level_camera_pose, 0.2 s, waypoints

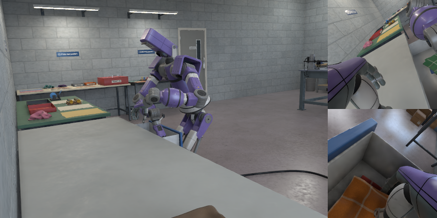R -52 586 1836, -16 95 26, 50 30 -81, 18, tips 15 30 124, 21 64 126, 4 63 125, -13 64 122. L -169 366 1661, -18 97 16, 74 24 -63, 46, tips 15 -16 124, 21 -77 125, 4 -77 125, -12 -78 122. Base. Camera 1257, -1 18 98, 100 5 0
R487647709484595526550530419018t500500500i500500500m500500500r500500500 L458591665482597516574524437046t500500500i500500500m500500500r500500500 B500500500

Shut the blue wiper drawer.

R488646708487597521551525418019t500499500i500501500 Lt500499500
